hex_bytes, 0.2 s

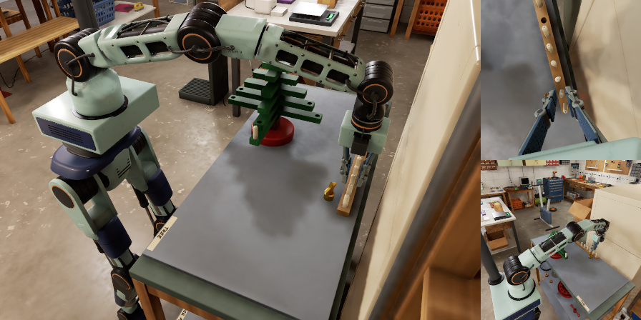R 276 614 667, 6 99 13, 92 -1 -40, 23. Base. Camera 707, -1 64 77, 100 1 0

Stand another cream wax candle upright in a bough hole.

7E27FE89E800800800D58800800800
